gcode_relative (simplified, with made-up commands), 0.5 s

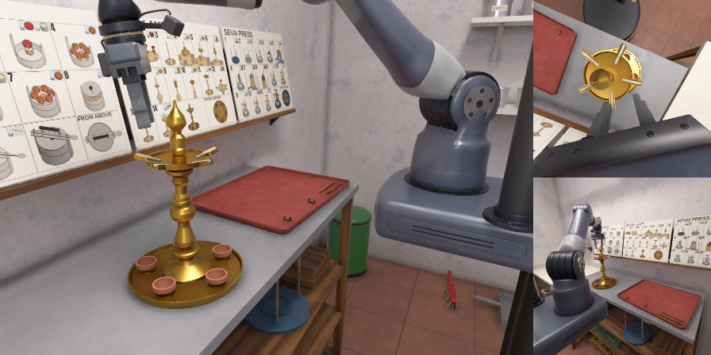R 506 400 327, -11 -10 -99, -67 75 0, 40. Base. Camera 1 829 427, 49 -81 -31, -85 -52 0

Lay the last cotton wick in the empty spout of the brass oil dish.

G91 G1 X-115.0 Y49.9 Z9.2 A-0.1 B0.1 C-2.9 S40.5
